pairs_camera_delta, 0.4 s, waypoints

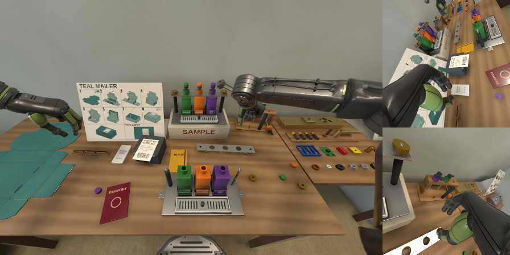R 234 -33 564, 4 71 71, 76 -48 44, 39, tips 15 20 124, 24 73 125, 6 74 125, -10 40 66, -21 39 59. L -398 14 415, 0 73 68, -88 32 -34, 14, tips 15 -32 124, 23 -61 126, 7 -61 125, -10 -40 66, -21 -39 59. Base. Head 0 43. Camera 531, 0 -73 -68

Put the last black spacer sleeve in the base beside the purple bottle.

R: position x=+136 y=-59 z=+71 rotation rx=+0.0 ry=+15.4 rz=+14.7 grip=+1 thumb thumb_x=+0 thumb_y=+0 thumb_z=+0 index index_x=+0 index_y=+0 index_z=+0 middle middle_x=+0 middle_y=+0 middle_z=+0 ring ring_x=+0 ring_y=+0 ring_z=+0 little little_x=+0 little_y=+0 little_z=+0 | L: position x=+0 y=+0 z=+0 rotation rx=-0.1 ry=+0.0 rz=+0.0 thumb thumb_x=+0 thumb_y=+0 thumb_z=+0 index index_x=+0 index_y=-1 index_z=+0 middle middle_x=+0 middle_y=-1 middle_z=-1 ring ring_x=+0 ring_y=+0 ring_z=+0 little little_x=+0 little_y=+0 little_z=+0 | base forward=+0 left=+0 turn_left=+0.0 | head pan=+0.1 tilt=+0.0
